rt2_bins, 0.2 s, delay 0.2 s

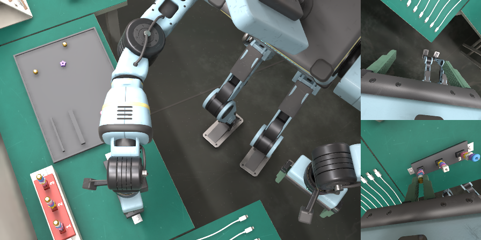R 655 -31 900, 0 0 -100, -57 -82 -1, 12. L 426 284 1056, 0 0 -100, 0 -100 0, 110. Base. Camera 833 216 2099, -32 -22 -92, -64 76 4

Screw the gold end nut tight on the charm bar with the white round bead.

0 128 128 128 128 128 44 238 128 128 128 128 128 128 0 128 128 128
